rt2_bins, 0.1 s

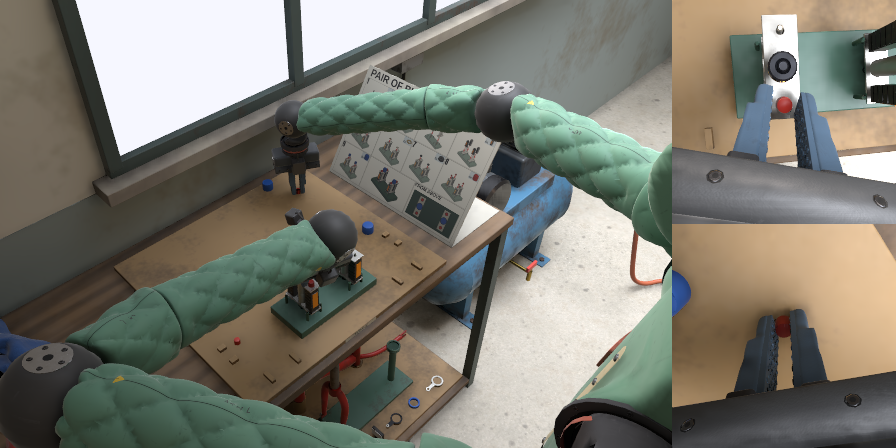R 1030 -327 30, 0 0 -100, -56 -83 0, 11. L 707 -46 147, 42 -15 -89, -34 -94 0, 19. Camera 86 550 1050, 51 -55 -66, -74 -67 -1

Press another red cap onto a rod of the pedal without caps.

0 119 133 137 128 128 128 255 134 136 132 130 133 128 200
